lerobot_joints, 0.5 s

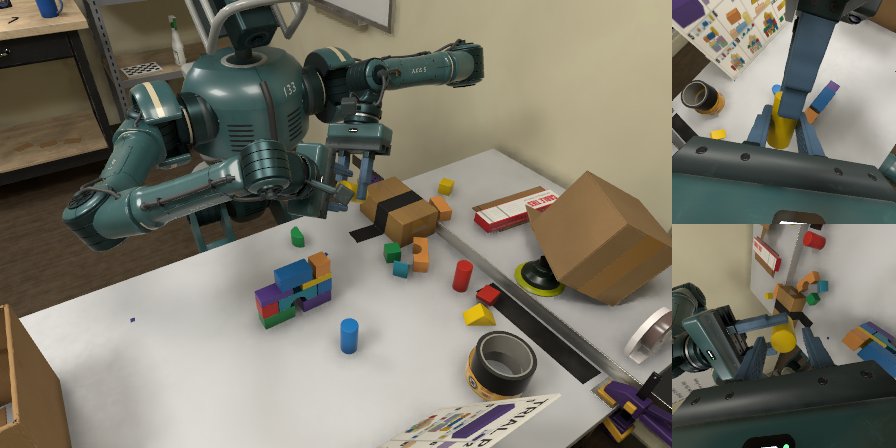R joints 89 31 -66 87 129 -79 24, 445 -3 293, -26 75 -60, 45 -45 -77, 50. L joints 110 39 -84 120 87 -67 22, 435 22 274, 45 -44 -77, -85 -48 -23, 33. Torso joints 265. Base. Camera 999 -353 744, -67 41 -63, 52 85 0
{"right_j1.pos": 88.8, "right_j2.pos": 31.3, "right_j3.pos": -66.3, "right_j4.pos": 87.0, "right_j5.pos": 129.0, "right_j6.pos": -78.8, "right_j7.pos": 24.0, "right_grip.pos": 45, "left_j1.pos": 109.5, "left_j2.pos": 38.7, "left_j3.pos": -84.1, "left_j4.pos": 120.0, "left_j5.pos": 86.6, "left_j6.pos": -67.4, "left_j7.pos": 22.0, "left_grip.pos": 30, "t1.pos": 264.7, "forward.pos": 0.0, "left.pos": 0.0, "turn_left.pos": 0.0}

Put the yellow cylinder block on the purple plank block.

{"right_j1.pos": 87.0, "right_j2.pos": 29.9, "right_j3.pos": -67.5, "right_j4.pos": 90.0, "right_j5.pos": 126.2, "right_j6.pos": -74.5, "right_j7.pos": 25.8, "right_grip.pos": 45, "left_j1.pos": 109.5, "left_j2.pos": 38.7, "left_j3.pos": -84.1, "left_j4.pos": 120.0, "left_j5.pos": 86.6, "left_j6.pos": -67.4, "left_j7.pos": 22.1, "left_grip.pos": 0, "t1.pos": 264.3, "forward.pos": -0.1, "left.pos": 0.0, "turn_left.pos": 0.0}
